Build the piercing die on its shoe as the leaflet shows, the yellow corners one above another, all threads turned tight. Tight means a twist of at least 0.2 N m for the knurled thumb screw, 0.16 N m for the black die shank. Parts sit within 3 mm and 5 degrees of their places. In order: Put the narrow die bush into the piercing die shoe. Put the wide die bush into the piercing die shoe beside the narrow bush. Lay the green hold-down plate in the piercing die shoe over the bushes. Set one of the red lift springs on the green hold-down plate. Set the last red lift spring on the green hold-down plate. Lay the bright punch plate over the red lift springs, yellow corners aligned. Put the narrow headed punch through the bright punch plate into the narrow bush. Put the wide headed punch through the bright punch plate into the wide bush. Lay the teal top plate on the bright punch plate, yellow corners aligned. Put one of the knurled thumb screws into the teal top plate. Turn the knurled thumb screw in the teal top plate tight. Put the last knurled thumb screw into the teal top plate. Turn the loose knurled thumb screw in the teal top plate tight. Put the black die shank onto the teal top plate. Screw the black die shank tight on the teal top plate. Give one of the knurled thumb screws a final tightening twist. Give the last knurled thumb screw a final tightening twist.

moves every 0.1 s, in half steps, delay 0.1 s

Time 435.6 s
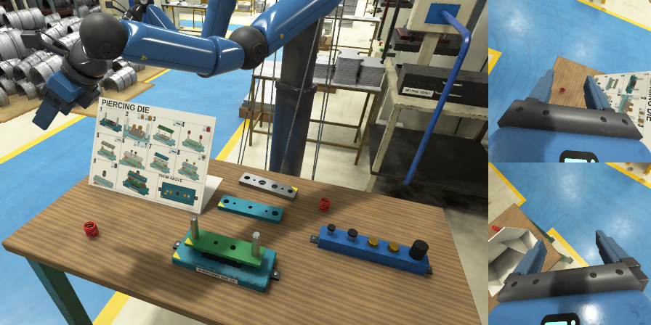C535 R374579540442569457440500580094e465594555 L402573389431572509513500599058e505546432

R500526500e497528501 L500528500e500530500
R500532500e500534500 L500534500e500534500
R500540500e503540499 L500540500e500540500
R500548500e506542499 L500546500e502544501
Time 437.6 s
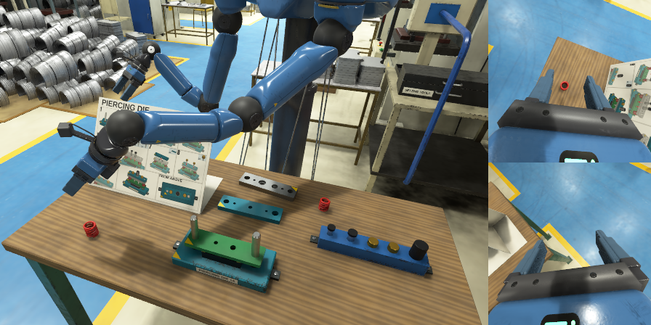C535 R374624539442569457440500580094e465638555 L402619389431572509513500599058e505590432

R500540500e500540500 L500538500e500540500
R500538500e499540502 L500538500e500540500
R500538500e499540502 L500538500e500540500
R502540501e500540500 L502542501e500542500
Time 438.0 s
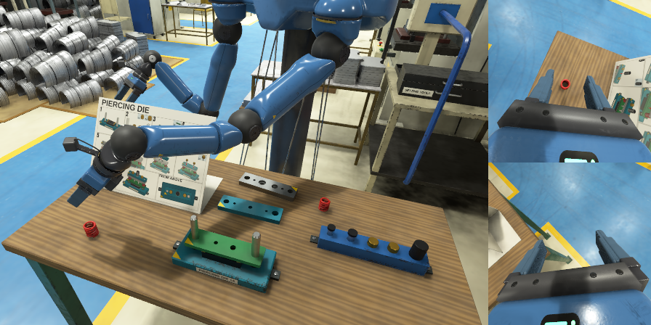C535 R374633539442569457440500580094e465647555 L402628389431572509513500599058e505599432

R502538501e500540500 L502540501e500542500
R500540500e500540500 L500540500e500540500
R500540500e500540500 L500538500e500540500
R500540500e500540500 L500538500e500540500
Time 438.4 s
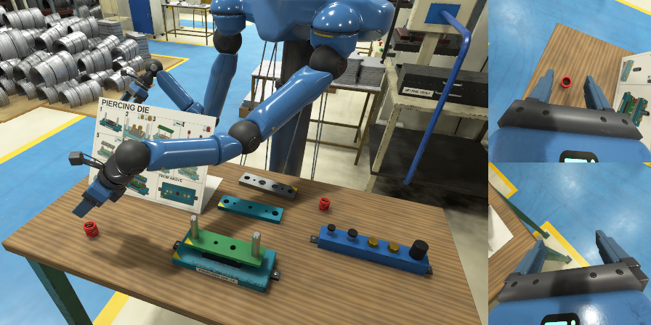C535 R374642539442569457440500580094e465656555 L402637389431572509513500599058e505608432

R500540500e500540500 L500540500e500540500
R500536500e497540501 L500536500e500540500
R502530501e492538502 L502530501e500540500
R502520501e492530502 L500522500e500530500
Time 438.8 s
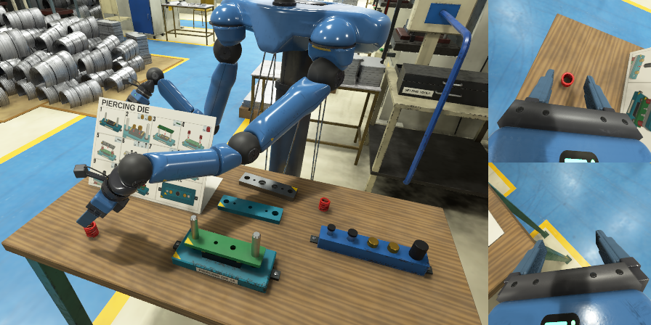C535 R374651539442570457440500580094e465665555 L402645389431572509513500599058e505617432

R500512500e497518501 L500514500e500518500
R500506500
hold
hold
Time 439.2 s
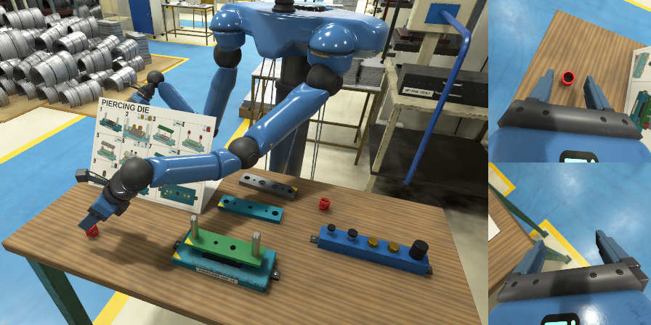C535 R374652539442569457440500580094e464667555 L402647389431572509513500599058e505619432

hold
R500500500 L481520504500500500492
L463540504500500500486
L473544504
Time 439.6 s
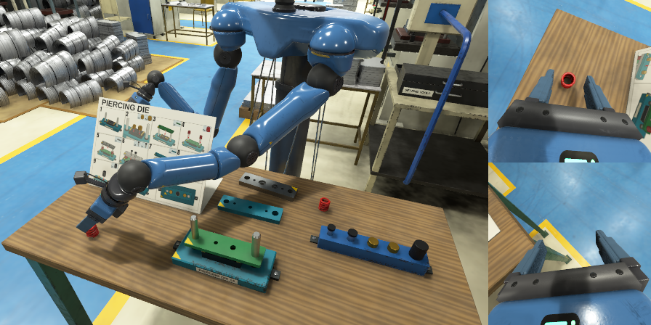C535 R374652539442569457440500580094e464667555 L398651390431572509513500599058e503615432

L490540500
L500524500
hold
L500500500
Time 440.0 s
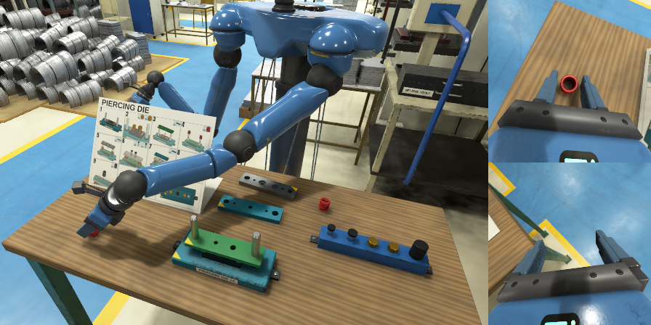C535 R374652539442569457440500580094e464667555 L397656390431572509513500599044e502614432

L500500500500500500460
L500500500500500500460
L500500500500500500468
hold
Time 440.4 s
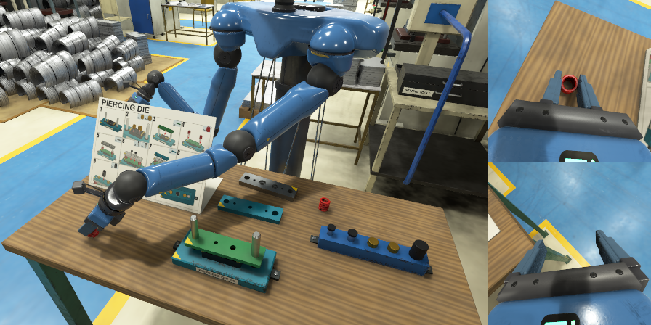C535 R374652539442569457440500580094e464667555 L397657390431572509513500599031e502614432

hold
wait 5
L498502499
hold
hold
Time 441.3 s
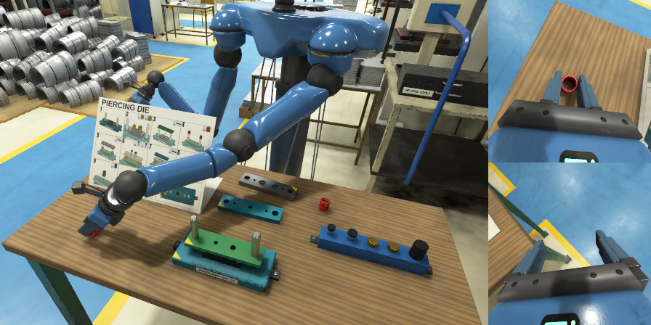C535 R374652539442569457440500580094e464667555 L397657390431572509513500599031e502613432

L500500500
R500496500 L500496500
R500488500e500490500 L500490500e500490500
R500478500e500478500 L500478500e500478500
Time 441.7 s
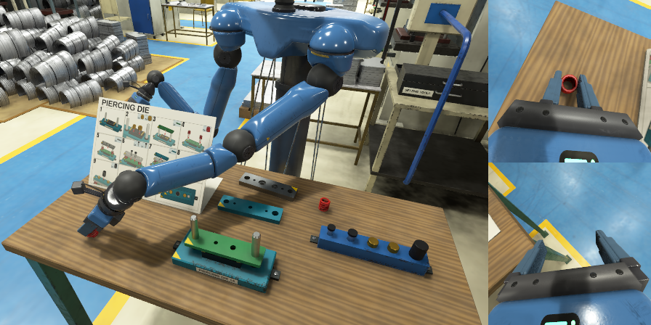C535 R374651539442569457440500580094e464666555 L396656390431572509513500599031e502612432

R502472501e503470499 L502468501e500470500
R502466501e503464499 L502464501e500464500
R500458500e500460500 L500458500e500460500
R500452500e494458501 L500450500e500460500
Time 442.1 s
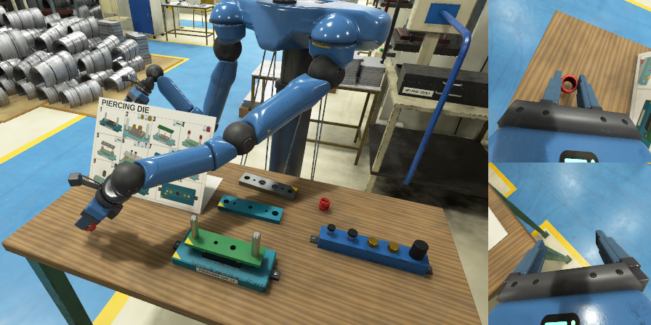C535 R374643539442569457440500580094e464659555 L397648390431572509513500599031e502604432

R500448500e492458502 L500448500e500460500
R500454500e494458501 L502456501e500460500
R502458501e500460500 L502456501e500460500
R502458501e500460500 L500458500e500460500
